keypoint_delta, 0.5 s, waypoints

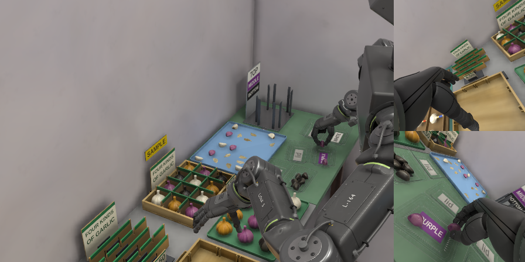R 424 986 1541, -1 100 0, -96 -1 27, 12, tips 13 26 104, 19 51 105, 6 51 105, -8 34 51, -17 34 46. L 31 834 933, 0 100 0, 98 0 -22, 81, tips 13 10 103, 18 -89 104, 3 -90 105, -11 -90 102, -24 -88 86. Base. Camera 1033, -1 52 86, 100 3 0

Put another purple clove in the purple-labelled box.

R515531495507499499499500502t500497500i500503500m500502500r500500500l500500500 L500500500 B500500500
